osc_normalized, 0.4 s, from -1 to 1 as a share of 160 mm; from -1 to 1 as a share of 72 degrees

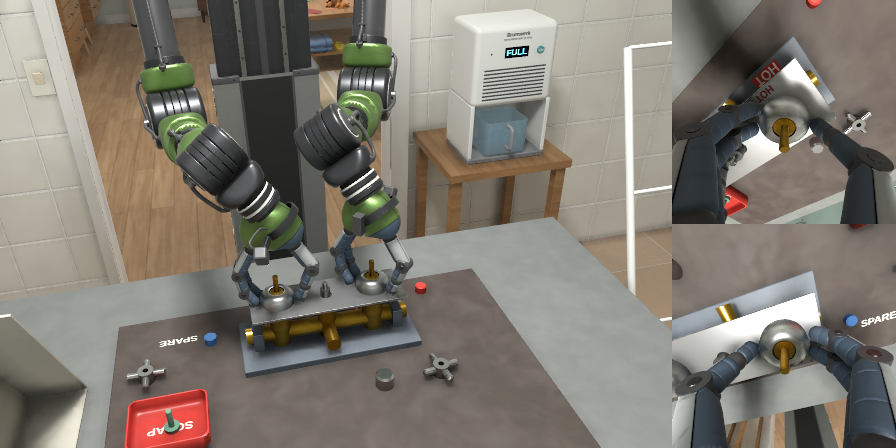R 575 -76 117, 1 -2 -100, -22 -98 1, 53, tips 0 -36 145, 12 34 147, -12 34 147. L 577 72 115, 0 -1 -100, 70 71 -1, 54, tips 0 37 145, 12 -35 147, -12 -34 146. Base. Camera 1346 -132 693, -84 17 -51, 22 98 -4

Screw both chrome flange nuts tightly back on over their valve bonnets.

[0.000, 0.003, 0.003, 0.005, 0.001, 0.432, 0.31, 0.000, 0.030, 0.000, 0.000, -0.035, 0.000, 0.000, -0.027, 0.000, 0.003, -0.002, 0.000, 0.000, -0.002, 0.441, 0.29, 0.000, -0.030, 0.000, 0.000, 0.029, 0.000, 0.000, 0.030, 0.000, 0.000, 0.000, 0.000]
